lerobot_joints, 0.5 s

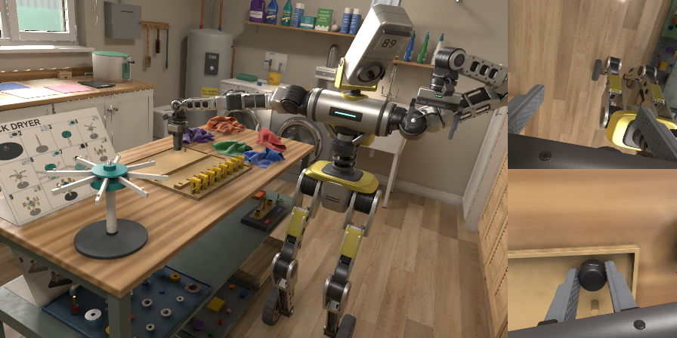R joints 139 109 -137 25 -96 78 2, 50 -786 20, 0 0 -100, -98 -19 0, 31. L joints 26 124 21 131 -34 100 -136, 199 276 387, 0 0 -100, 0 -100 0, 110. Torso joints 410. Base. Camera 1403 298 631, -83 -41 -37, -48 87 11
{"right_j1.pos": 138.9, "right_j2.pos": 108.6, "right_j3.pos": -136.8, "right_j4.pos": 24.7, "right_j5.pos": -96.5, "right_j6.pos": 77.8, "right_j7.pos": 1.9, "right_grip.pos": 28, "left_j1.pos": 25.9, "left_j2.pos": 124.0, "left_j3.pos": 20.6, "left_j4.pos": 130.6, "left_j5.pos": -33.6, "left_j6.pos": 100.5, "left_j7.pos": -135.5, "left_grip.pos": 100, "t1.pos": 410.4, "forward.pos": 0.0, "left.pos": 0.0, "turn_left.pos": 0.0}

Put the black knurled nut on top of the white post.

{"right_j1.pos": 115.9, "right_j2.pos": 115.1, "right_j3.pos": -114.2, "right_j4.pos": 48.7, "right_j5.pos": -97.9, "right_j6.pos": 82.8, "right_j7.pos": 5.6, "right_grip.pos": 19, "left_j1.pos": 26.0, "left_j2.pos": 123.9, "left_j3.pos": 20.5, "left_j4.pos": 130.8, "left_j5.pos": -33.7, "left_j6.pos": 100.3, "left_j7.pos": -135.4, "left_grip.pos": 100, "t1.pos": 411.5, "forward.pos": 0.1, "left.pos": 0.0, "turn_left.pos": 0.0}
